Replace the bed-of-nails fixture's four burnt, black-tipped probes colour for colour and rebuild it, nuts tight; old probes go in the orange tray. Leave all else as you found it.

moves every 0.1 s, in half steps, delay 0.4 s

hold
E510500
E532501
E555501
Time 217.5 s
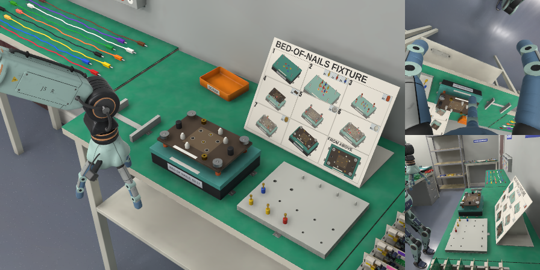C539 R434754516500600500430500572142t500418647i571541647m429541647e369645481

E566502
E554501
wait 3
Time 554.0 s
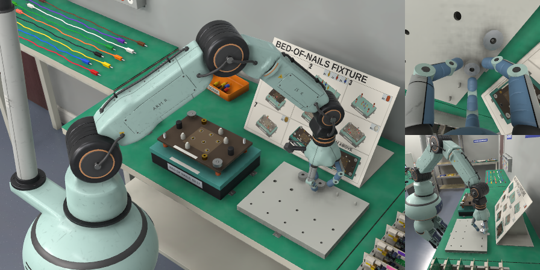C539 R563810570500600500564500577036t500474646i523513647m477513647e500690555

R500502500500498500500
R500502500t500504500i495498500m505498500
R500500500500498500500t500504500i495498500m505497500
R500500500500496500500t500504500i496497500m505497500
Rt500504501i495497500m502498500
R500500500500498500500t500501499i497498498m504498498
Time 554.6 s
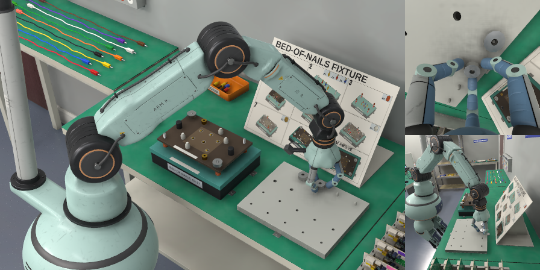C539 R563810570500600500564500577029t500477646i520511647m481511647e500690555

R500500500500498500500t500505498i493496496m508495496
R501498498t500506497i491495495m510494495
R500494500t500506497i492495496m509495495
R498484499
R497472500500498500500m508495496
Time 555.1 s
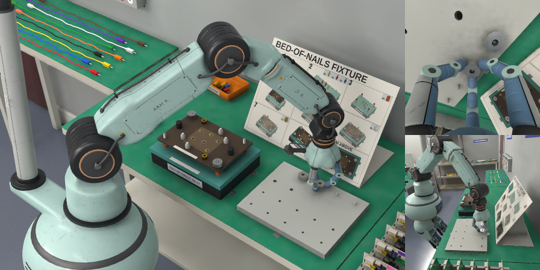C539 R563810570500600500562500579023t500480647i517510647m483510647e500690555

R493460502500484500500
R484452508500468500500
R465448519500444500500
R448448531500424500500
R438454538499410502500
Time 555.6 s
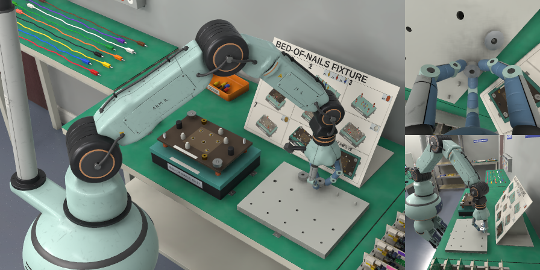C539 R563805570500600500558500582022t500480646i517509646m485510646e497686554

R435462538499404502500
R436468537499400502500
R438472535499398502500
R440474535499400502500
R440474535502400501500m507494496
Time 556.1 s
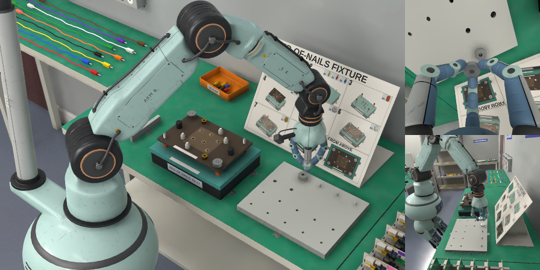C539 R549792578500600500491500600022t500480646i517509646m484509646e486673557

R438474535502400501500
R438474535499400502500
R432478539499402502500
R431482540500406500500
R435492538500418500500
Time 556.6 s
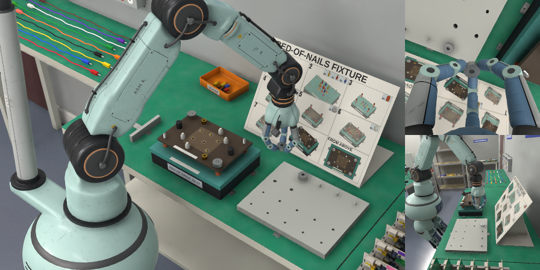C539 R534786586500600500419500559022t500480646i516509646m484509646e473664559

R442504533500434503500
R463520522500456503500
R483526509500474500500
R493518502500486500500
R497506500
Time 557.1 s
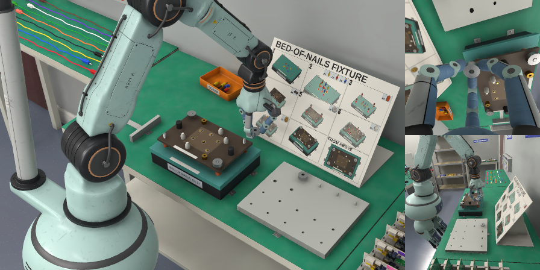C539 R516781596501600500402500478022t500480646i516509646m484509646e463659561

hold
hold
R501506498
R500512497
R498514499m507495497
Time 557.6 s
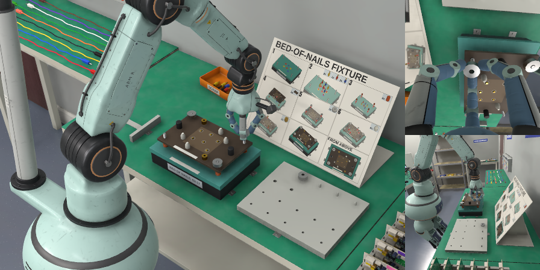C539 R512786598500600500408500461022t500480646i516509646m484509646e464660563

R500512500
R500510500
R500510500
hold
hold
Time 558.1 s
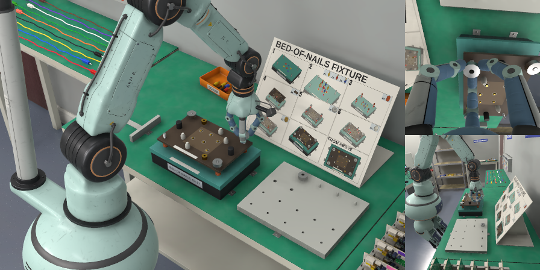C539 R512788598500600500408500461022t500480646i516509646m484509647e465661564

hold
R502502501500502500500
R502506501
R502508501500504500500
R502508501500514500500
R502506501500554500500
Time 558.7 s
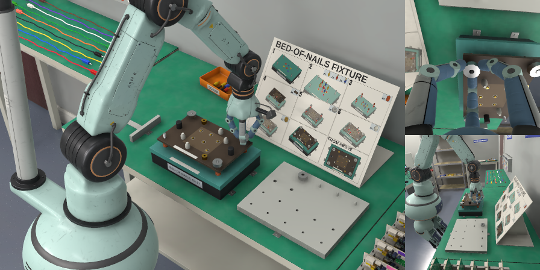C539 R512790598500600500408500461022t500480646i516509646m484509647e466661565

R502502501501596498500
R502502501501616498500
R502502501500622500500
R503502500500620500500
R501502498500620500500
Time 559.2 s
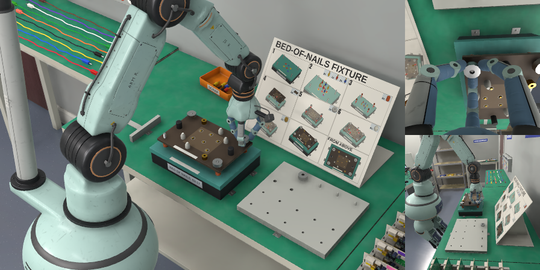C539 R512791598500600500400500499022t500481646i516510646m484510647e467662565

R501502498500622500500
R501502498502622501500m506493496
R501502498502622501500
R501502498500618500500
R500502500500620500500
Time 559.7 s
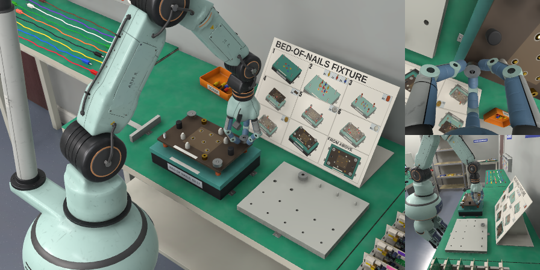C539 R512791599500600500446500584022t500481646i517509646m485510647e467662565

R498502499500620500500
R498500499500620500500
R498500499500620500500
R498502499500620500500
R500502500502620501500
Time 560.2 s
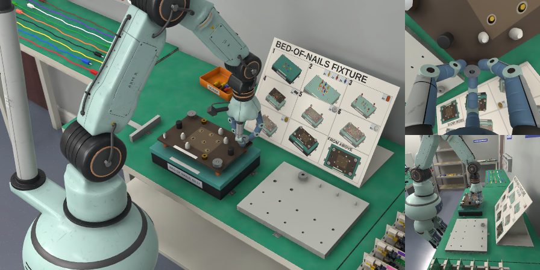C539 R512791599500600500562500579022t500480646i517509646m484510646e467662565

R500500500502620501500
R498500499500622500500
R499502502500622500500
R499502502500620500500i492497497m506493497
R500500500500620500500
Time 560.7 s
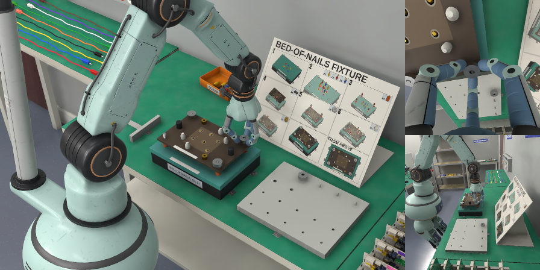C539 R513791598500600500600500490022t500480646i516509646m484510646e467662565

R499500502500618500500
R499502502501620498500
R500502500501620498500
R500500500500620500500
R500502503500612500500
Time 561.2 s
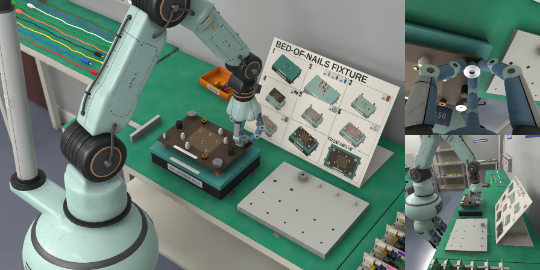C539 R512791598499600500524500403022t500481646i516510646m484509647e467662565

R500502503500572500500
hold
Ri493495496
hold
R502500501t500504498i494496497m505495497
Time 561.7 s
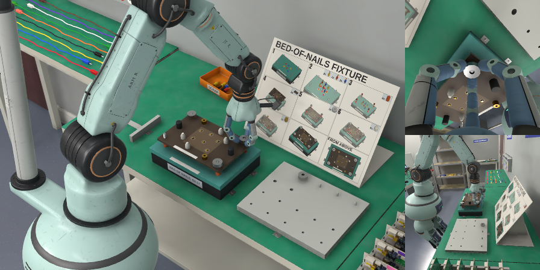C539 R512792598500600500435500424022t500481646i516510646m484509647e467662565

R502498501500494500500t500501499i498499499m502498499
R502496501500482500500t500499500i501501500m499501500
R502496501500444500500t500497500i503502500m497502500
R500496500500404500500t500497500
R500498500500384500500
R500500500500382500500t500499500i502501500m498501500
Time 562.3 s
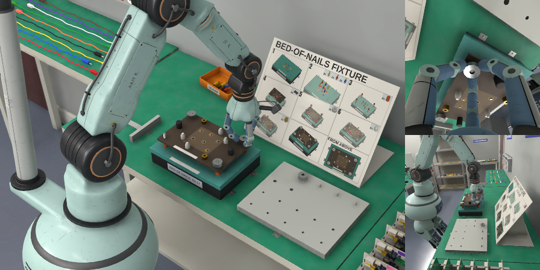C539 R512791598500600500434500425023t500480646i517511646m483510647e467662565

R500500500500380500500i502500500
R500500500500380500500t500499501
R500500500500380500500
R500500500500380500500
R500500500500380500500
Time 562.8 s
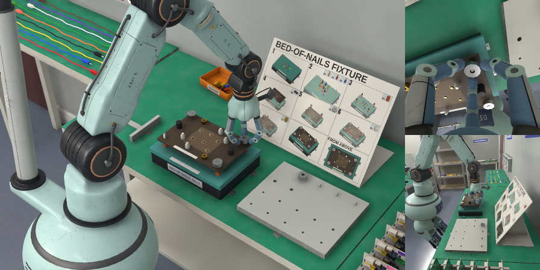C539 R512791598500600500532500405030t500477646i520513646m480512647e466662565

R500500500500380500500
R500500500500380500500
R500500500500382500500
R500500500500380500500
R500500500498380499500
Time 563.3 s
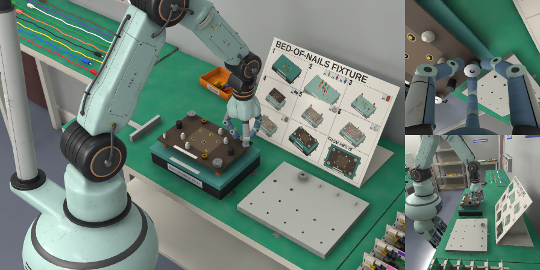C539 R512791598500600500597500477032t500476647i521512646m479512647e466662565

R500500500498380499500
R500500500499380502500
R500500500499380502500
R500500500500380500500
R500500500500380500500
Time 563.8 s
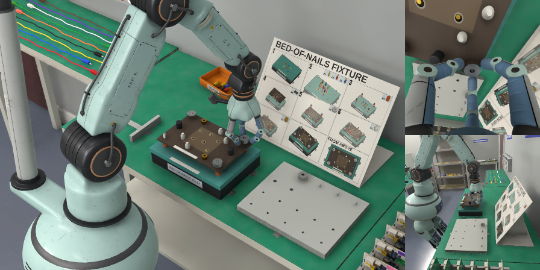C539 R512791598501600500563499577032t500476647i521512646m479512647e466662565

R500500500500378500500
R500500500500380500500
R500500500500380500500
R500500500498380499500
R500502500498378499500
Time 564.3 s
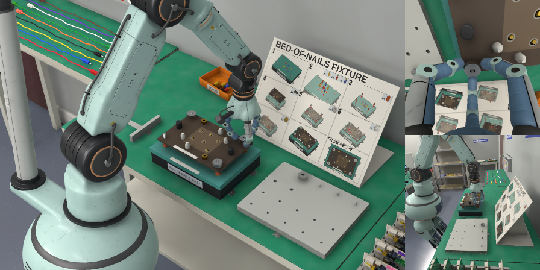C539 R512791598500600500448499586032t500476647i521512646m479512647e466662565

R500500500500378500500
R500500500500388500500
R500500500500428500500
hold
hold
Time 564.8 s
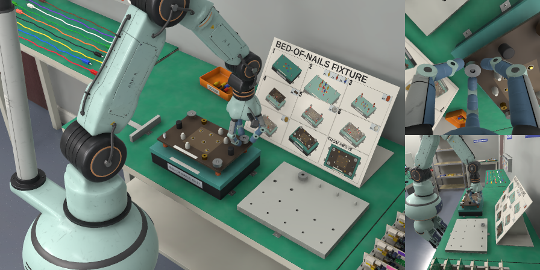C539 R512791598500600500400500502032t500476647i521512646m479512647e466662565

R500500500500500500500
hold
Rt500505500i496498500m505497500
R500500500500502500500
Rt500505500i496498500m505497500
R500500500500504500500t500501500i496497500m505497500
R500500500500514500500t500503499i498498499m504498498
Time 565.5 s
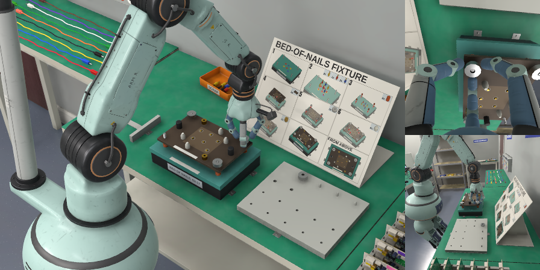C539 R512791598500600500408500460032t500476647i521512646m479512647e466662565

R501500498500554500500t500508497i492495496m510494495
R501500498500596500500t500513494i486492492m515491491
R500500500500616500500i485493492m515490491
R498500499500620500500t500513493i484492491m516489490
R498500499501620498500t500512494i484493492
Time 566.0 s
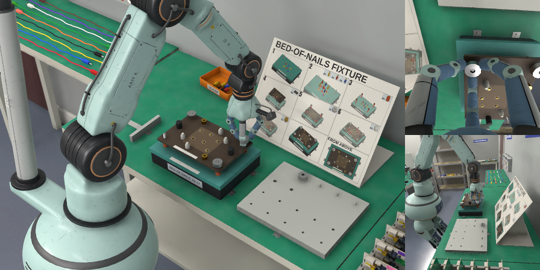C539 R512791598500600500402500478023t500480647i518509647m484510647e466662565

R500500500501620498500
R500498500500620500500
R500500500502620501500
R500500500502620501500
R500498500500620500500
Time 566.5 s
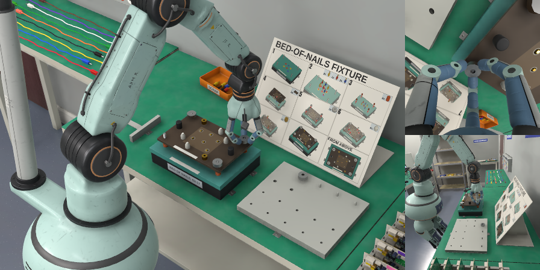C539 R512791598501600500436500577021t500481646i517509646m485510646e466662565

R500500500500620500500
R500500500500620500500i483494492m515489491
R500498500500620500500
R500498500500620500500
R502500501501622498500
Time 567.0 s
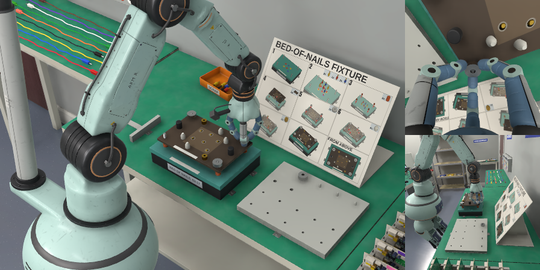C539 R512791598500600500541500591021t500481646i517509646m485509646e466662565

R502500501501622498500
R500498500502622501500
R500500500502620501500
R500500500500622500500
R500498500500622500500
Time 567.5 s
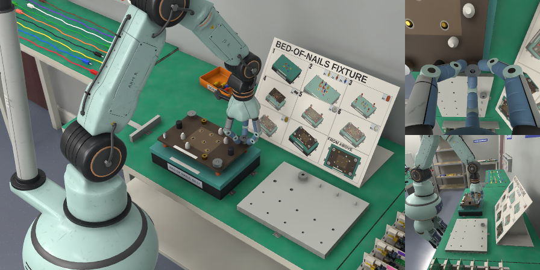C539 R512791598500600500599500513021t500481646i516509646m484509646e466662565

R500500500500620500500
R500500500500620500500
R500498500500620500500
R500500500500622500500
R500500500498620499500
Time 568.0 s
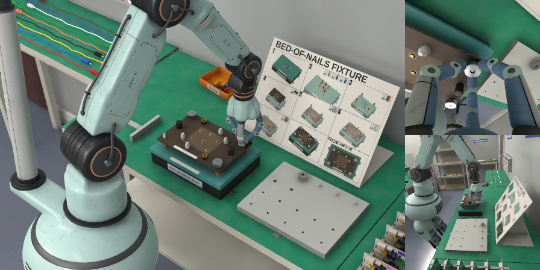C539 R512791598499600500554500416021t500481646i516509646m484509646e467662565

R500498500498612499500
R500500500500572500500
hold
Rt500511496i487495494m513491493
Rt500509496i489497495m511492494
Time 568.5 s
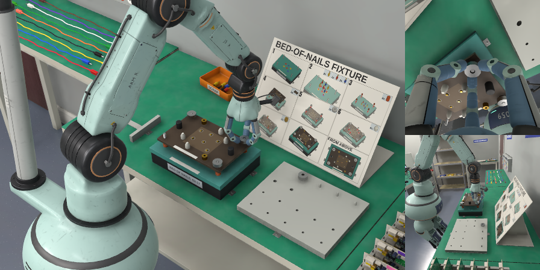C539 R512791598500600500449499414021t500481646i516509646m484509646e467662565

Rt500507498i492497497m508494496
R500498500500496500500t500502499i497499499m503498499
R500498500500484500500t500499500i501500500m499500500
R500500500500444500500t500497500i503501500m498501500
R500500500500402500500t500497499m498502499
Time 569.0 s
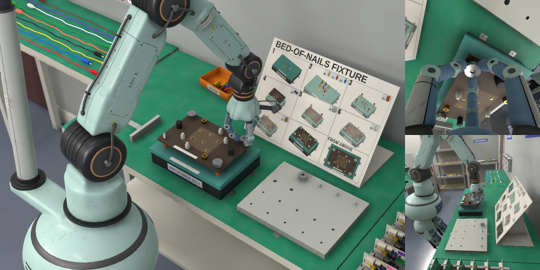C539 R512791598499600500432500426021t500481646i516510646m484509647e467662565

R500500500500384500500i502501500
R500500500500380500500t500499500
R500500500500380500500m498501500
R500500500500380500500t500499500i501500500m498501500
R500500500500380500500t500499500
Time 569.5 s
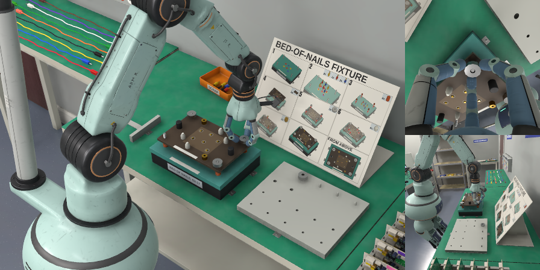C539 R512791598500600500488500401028t500477646i519511646m481510646e467662565

R500500500500380500500i501501500
R501500498500380500500
R501500498500380500500
R500500500500380500500
R500500500500380500500
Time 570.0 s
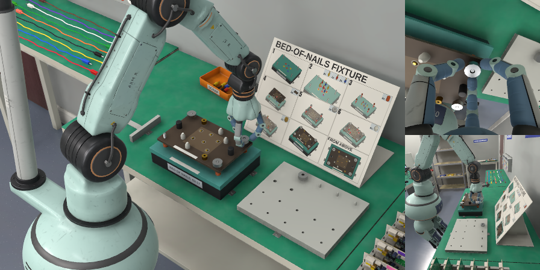C539 R512791599500600500584500446031t500476646i520512646m479512646e466662565

R500500500500380500500
R500500500500382500500
R500500500498382499500
R500500500498378499500
R499500502499378502500
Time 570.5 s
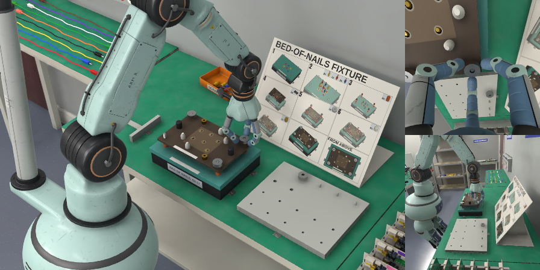C539 R512791598500600500591500542032t500476646i521512646m479512646e466662565

R500500500499380502500
R500500500500382500500
R500500500500380500500
R500500500500378500500
R500500500500380500500
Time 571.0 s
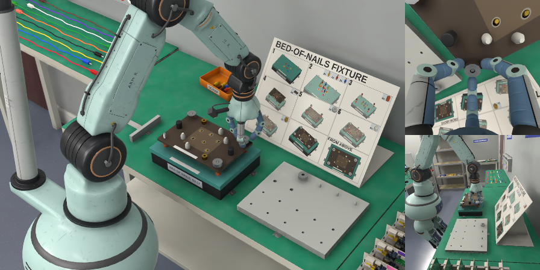C539 R512791598500600500502500600032t500476646i521512646m479512646e467662565

R500500500500380500500
R500500500500380500500
R500500500500380500500
R500500500500388500500
R500500500501430498500
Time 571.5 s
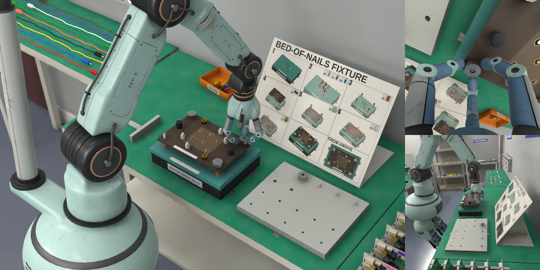C539 R512791598499600500411499545032t500476646i521512646m479512646e467662565

R500500500501474498500
hold
hold
Rt500504500i496497500m504498500
R500500500500502500500
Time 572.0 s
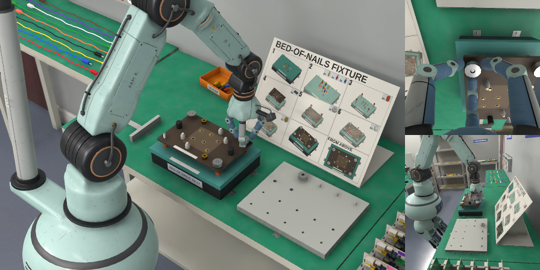C539 R512791598500600500408500461032t500476646i521512646m479512646e467662565

R500500500500504500500t500504500
R500500500500514500500t500504500i496497500m504498500
R500500500500554500500t500504500i501500500m500501500
R500500500500596500500t500502499i496498498m504498498
R500502500500616500500t500506497i489495495m510493495
R498502499500618500500t500511494i483492491m515490492
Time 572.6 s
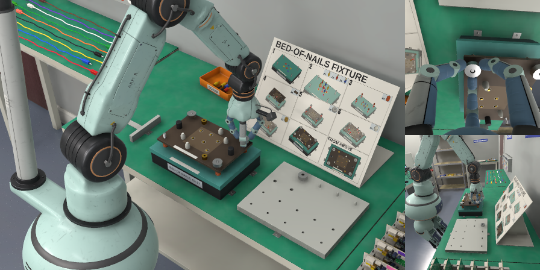C539 R512791598500600500407500463025t500480646i518510647m481510647e467662565

R498500499500620500500t500512494i482492491m515491492
R500500500500620500500i483492491
R500500500502622501500
R500500500502620501500t500511495
R500500500500622500500
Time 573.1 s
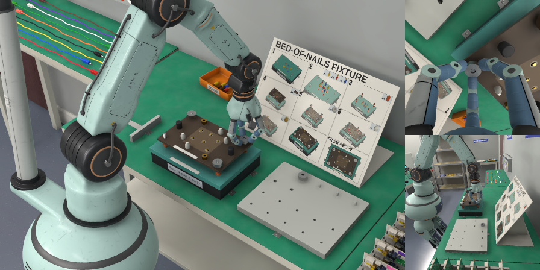C539 R512791598500600500414500552021t500482646i517509646m483509646e466662565

R499500502500620500500
R499498502500622500500
R500500500500620500500
R502500501500622500500
R502498501501620498500
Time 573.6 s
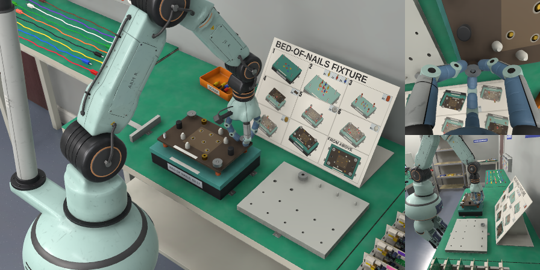C539 R512791598500600500522500598021t500482646i516509646m484509646e467662565

R502500501501620498500
R502500501503622500500
R502500501502622501500
R502500501500620500500
R502500501500620500500
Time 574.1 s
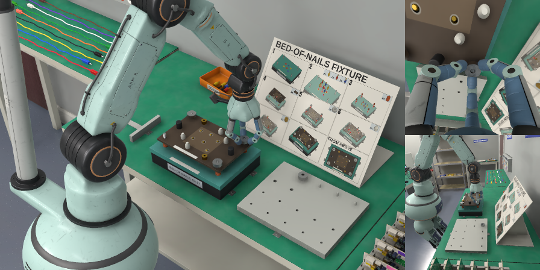C539 R512791598500600499594500534021t500482646i517509646m484508646e467662565

R502498501501622498500
R502500501501620498500
R502500501500620500500
R503498500500620500500
R501500498500620500500
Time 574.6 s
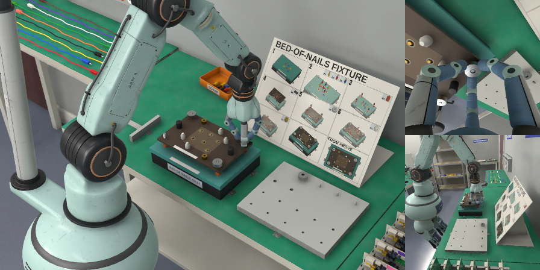C539 R512791598500600500571500430021t500482646i516509646m483508646e467662565

R501500498500620500500
R501500498500614500500
R500500500500572500500i484492492m515494493
hold
R500500500500504500500
